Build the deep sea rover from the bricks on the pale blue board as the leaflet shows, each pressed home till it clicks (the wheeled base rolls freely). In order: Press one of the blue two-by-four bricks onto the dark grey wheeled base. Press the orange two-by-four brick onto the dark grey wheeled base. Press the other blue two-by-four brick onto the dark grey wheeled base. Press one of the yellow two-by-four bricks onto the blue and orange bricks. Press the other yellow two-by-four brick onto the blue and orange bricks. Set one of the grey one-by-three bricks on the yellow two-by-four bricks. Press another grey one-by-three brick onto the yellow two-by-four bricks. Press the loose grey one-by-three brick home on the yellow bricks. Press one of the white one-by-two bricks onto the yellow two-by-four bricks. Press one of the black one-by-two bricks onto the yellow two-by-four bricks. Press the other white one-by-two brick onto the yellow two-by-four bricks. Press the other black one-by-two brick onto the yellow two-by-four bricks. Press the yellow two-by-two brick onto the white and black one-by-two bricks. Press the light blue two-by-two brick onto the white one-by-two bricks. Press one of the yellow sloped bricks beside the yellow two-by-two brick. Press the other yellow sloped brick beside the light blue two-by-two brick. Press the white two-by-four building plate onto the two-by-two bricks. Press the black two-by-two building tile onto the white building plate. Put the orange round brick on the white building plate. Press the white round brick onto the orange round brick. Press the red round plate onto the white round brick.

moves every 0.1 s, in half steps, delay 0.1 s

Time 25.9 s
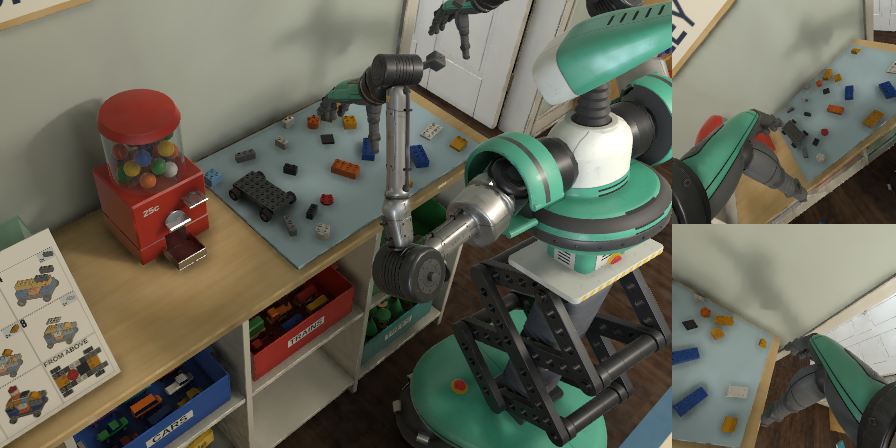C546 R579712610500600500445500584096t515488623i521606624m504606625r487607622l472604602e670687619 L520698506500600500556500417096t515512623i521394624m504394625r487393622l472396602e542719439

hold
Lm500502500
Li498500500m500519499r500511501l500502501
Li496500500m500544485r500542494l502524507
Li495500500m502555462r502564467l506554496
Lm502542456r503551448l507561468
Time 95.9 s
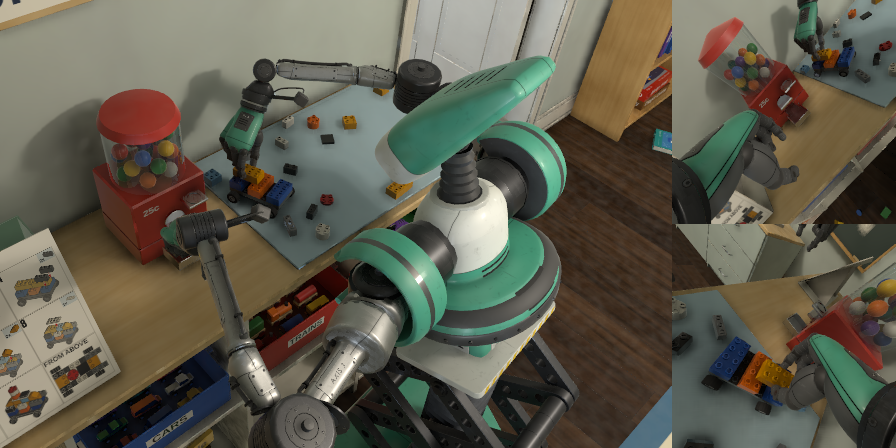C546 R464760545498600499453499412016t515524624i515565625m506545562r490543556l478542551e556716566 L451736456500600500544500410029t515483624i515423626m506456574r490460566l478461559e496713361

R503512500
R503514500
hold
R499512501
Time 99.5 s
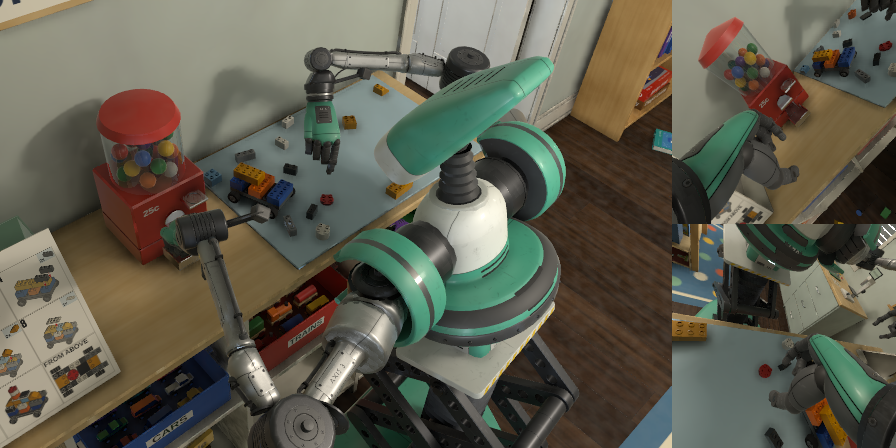C546 R512755550497600501520501402030t515516624i515577625m506543574r490540564l479539559e586715581 L451736456500600501544500410029t515483624i515423626m506456574r490460566l478461559e496714361

R637508511499442496500e585508507
R633512509499444496500e585508501
R617524507500450497500e578512497
R595536506500460497500e565512495
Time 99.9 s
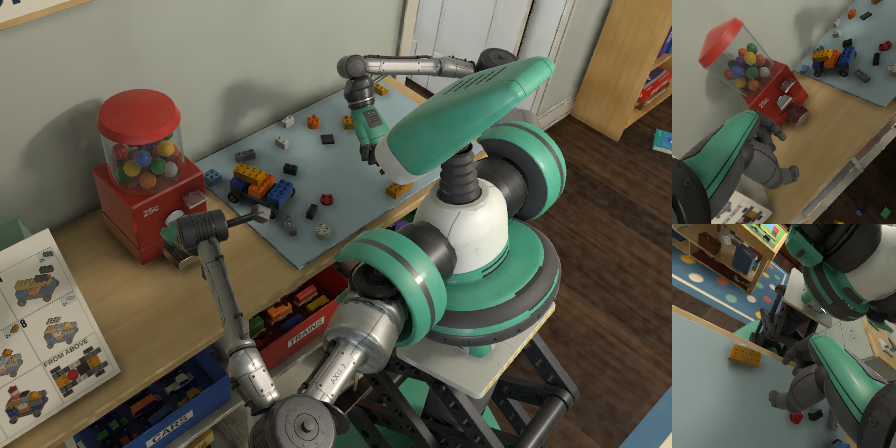C546 R539757552497600500557502418030t515516624i515577625m506543574r490540566l479539560e603717583 L451737455500600500544500410029t515483624i515423626m506456574r490460566l478461559e496714361

R559546503500474497500
R524544503
R504526502
hold
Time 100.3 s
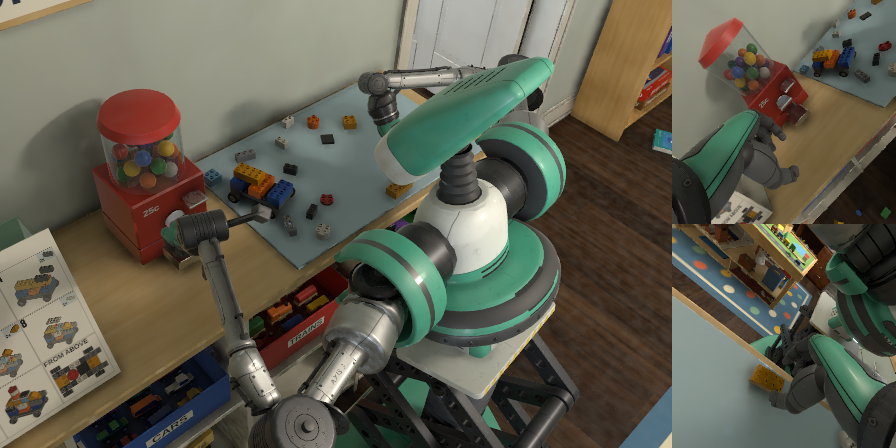C546 R552765553497600501572502431030t515516624i515577625m506543574r490540566l479539560e613720582 L451736456500600500544500410029t515483624i515423626m506456574r490460566l478461559e496714361

R501502499
hold
hold
hold
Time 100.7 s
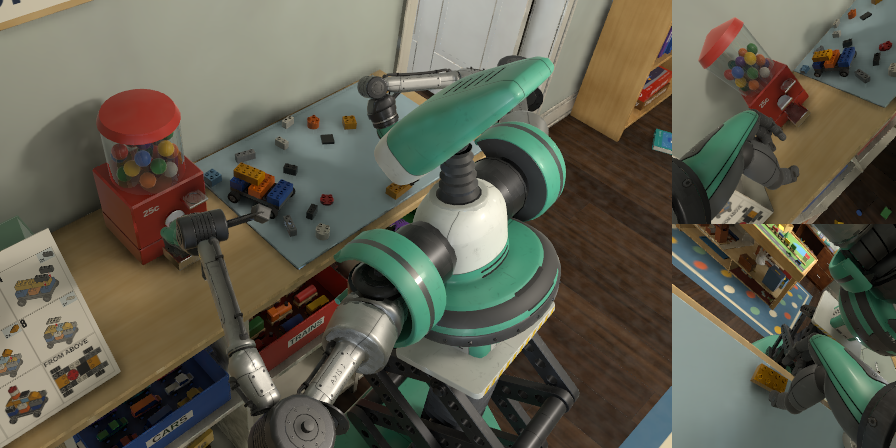C546 R553767553498600501572502431030t515516624i515577625m506543574r490540566l479539560e613720582 L451736455500600500544500410029t515483624i515423626m506456574r490460566l478461559e496714361

R500514500
R499530499t500503500i500498500
R499536499499498499500t500505500i500496500
R500532500i500496500
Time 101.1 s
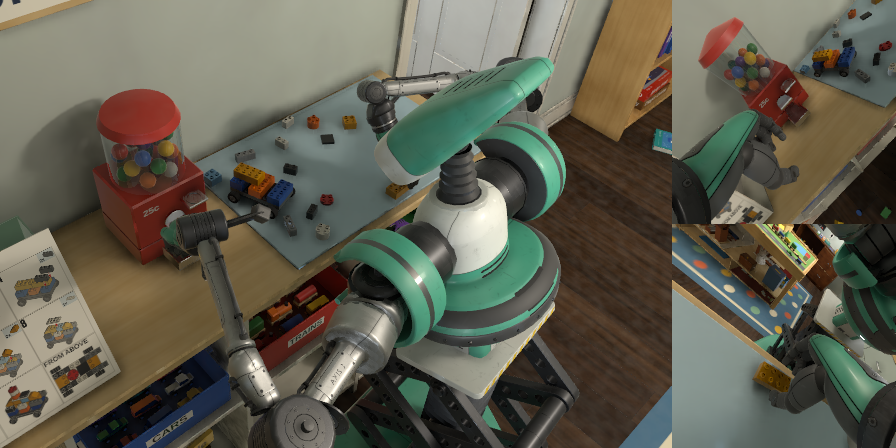C546 R552770553498600501572502431028t515517624i515576625m506543574r490540566l479539560e613721582 L451736455500600500544500410029t515483624i515423626m506456574r490460566l478461559e496714361

R500520500t500504500i500496500
Rt500504500i500496500
Rt500504500i500496500
Rt500504500i500496500
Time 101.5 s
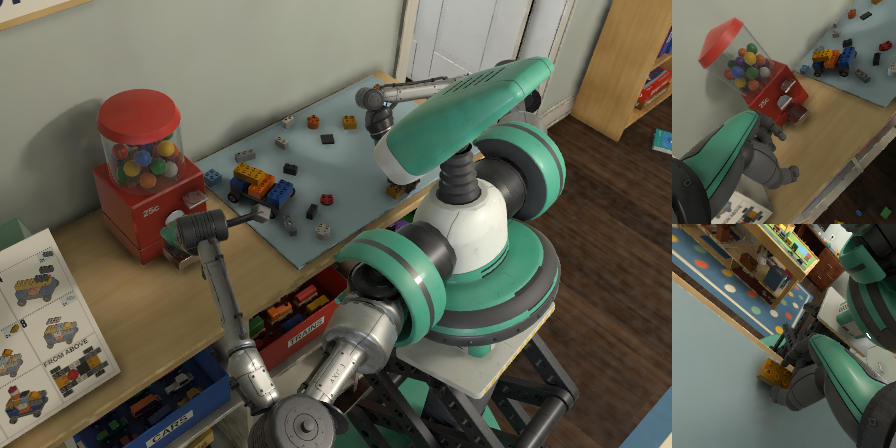C546 R552774553499600500573501431020t515522624i515571625m506543574r490540566l479539560e612723582 L451736456500600500544500410029t515483624i515423626m506456574r490460566l478461559e496714361

Rt500504500i500496500
R500496500t500504500i500496500
R500478500t500502500i500498500
R497458500500502500500t501508498i502492498m500500498r500500498l500501498
R478434496500512500500t501515496i502485496m500500497r500500497l501500497
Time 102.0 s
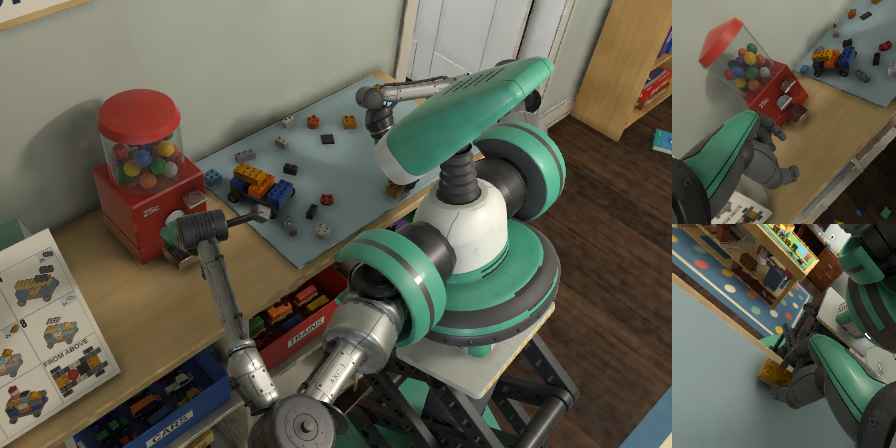C546 R552772553499600500573501431016t515525625i515569625m506543574r490540566l479539560e612722582 L451736456500600500544500410029t515483624i515423626m506456574r490460566l478461559e496714361

R454422491500524500500t501516495i502484495m500500497l501500497e466470504
R416436485500542500500t501517495i502483495m500500497r500500497l501501497e442472504
R386462479500558500500m500500497r500500497l501501497e428482504
R370480475500568500500m500500497e422492501
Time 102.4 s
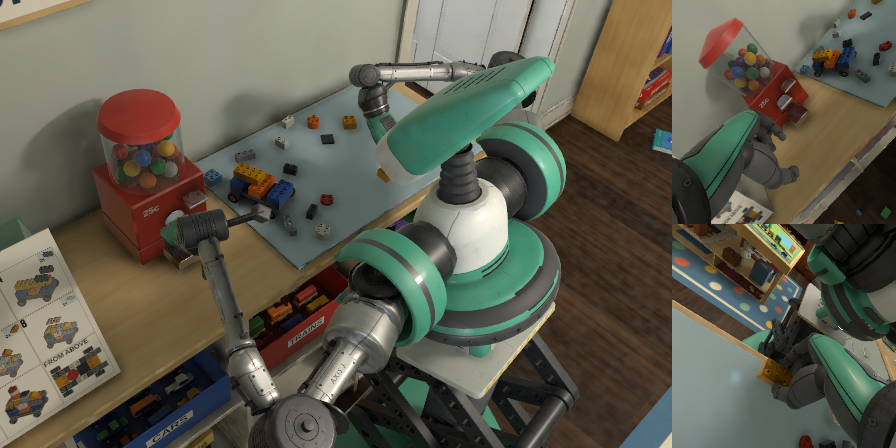C546 R540758551499600500556501417014t515527624i515568625m507544570r490540562l479540556e602717583 L451736455500600500545500410029t515483624i515423626m506456574r490460566l478461559e496713361

R365484474501570501500m500500497r500500497l500500498e422492495
R365482474500570503500e427490491
R367484472500570503500t502516496m500500497r500501497l500500498e430488488
R365486474500570503500e433490485
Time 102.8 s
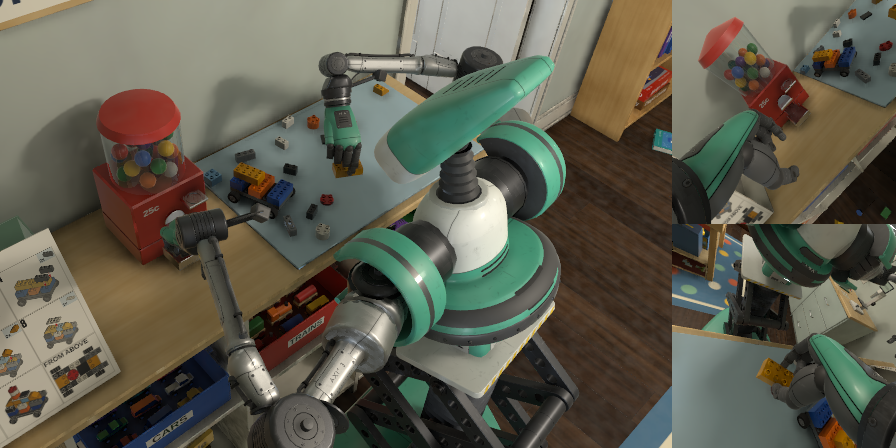C546 R517754546499600500517500402014t515527624i515568625m507544567r490540559l479540553e590715582 L451736456500600500545500410029t515483624i515423626m506456574r490460566l478461559e496713361

R367486475500568503500e434486481
R375486476500564503500m500501498r499501499l500501499e439482477
R392490479503556503500
R426504487503540503500
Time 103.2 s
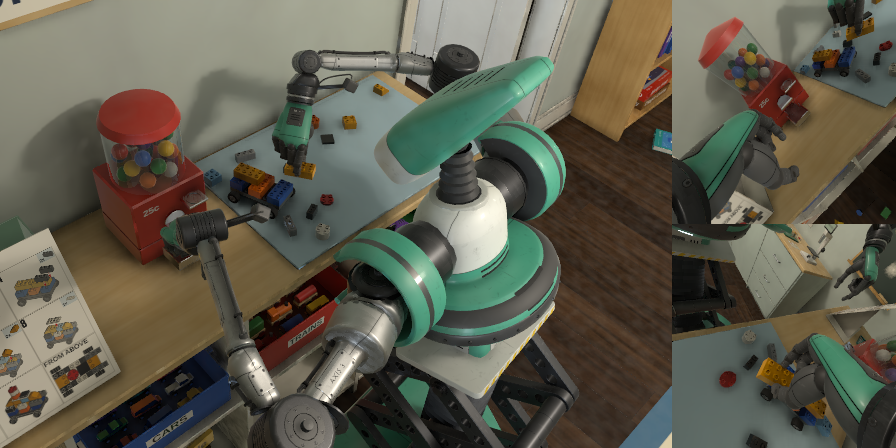C546 R490751541500600499471499404014t515526624i515568625m507544564r490541557l479540552e575712577 L451737456500600500545500410029t515483624i515423626m506456574r490460566l478461559e496714361

R459522494500522503500m500501499r500501499l500501499
R483522499500510503500
hold
hold
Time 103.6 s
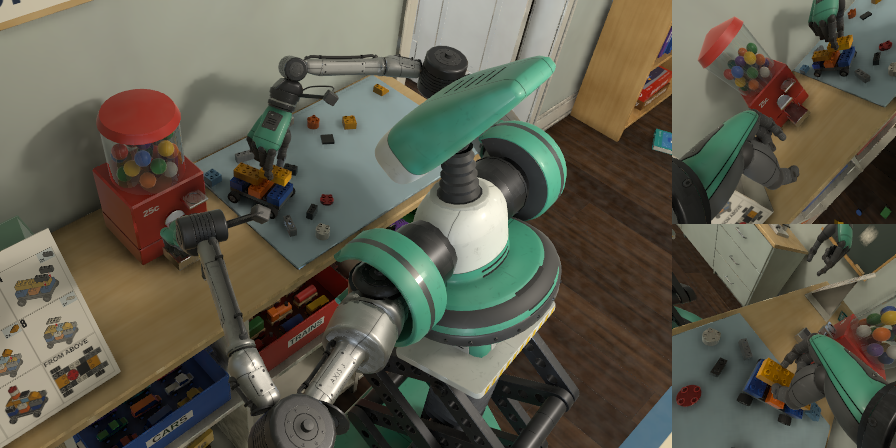C546 R479753538499600499453499412015t515526624i515568625m507545563r490542556l478542551e570712575 L451737456500600500544500410029t515483624i515423626m506456574r490460566l478461559e496713361

hold
R503512500
R503524500
R500528500
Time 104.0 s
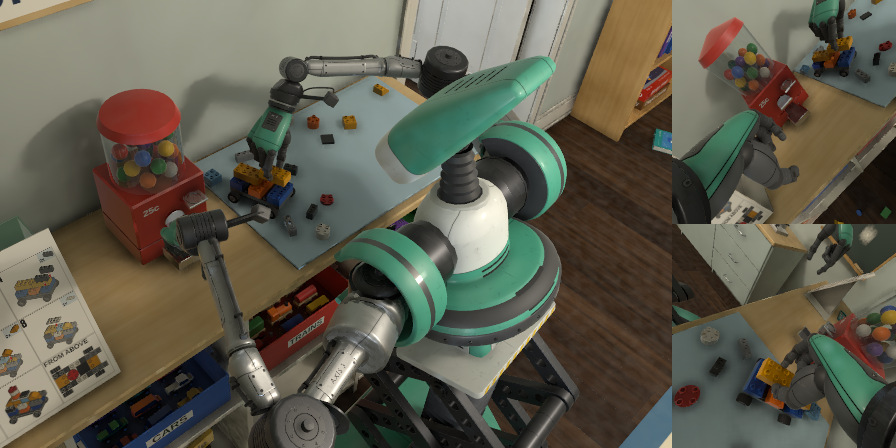C546 R480754538498600499453499412015t515526624i515568625m507545563r490542556l478542551e570713575 L451736455500600500544500410029t515483624i515423626m506456574r490460566l478461559e496713361

R497522500500498500500
R497514500
R497508500
R499504499
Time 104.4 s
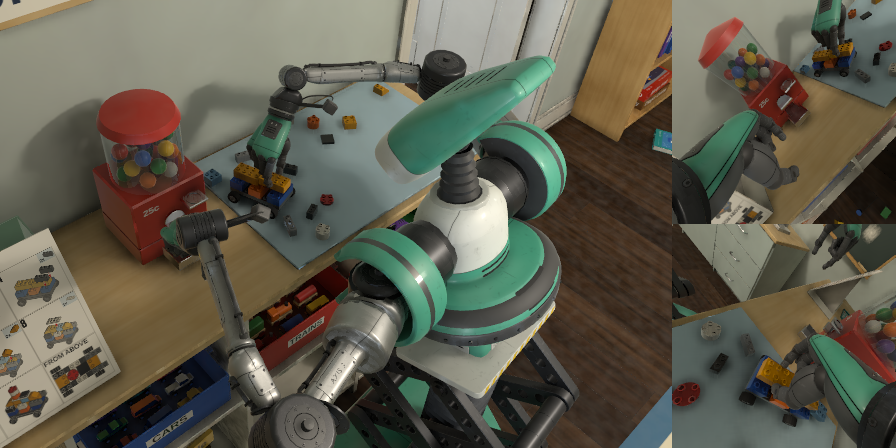C546 R479759539498600499454499411015t515526624i515568625m507545563r490542556l478542551e570715575 L451737456500600500544500410029t515483624i515423626m506456574r490460566l478461559e496713361

R499504499
R499506499
R500506500
R501510499
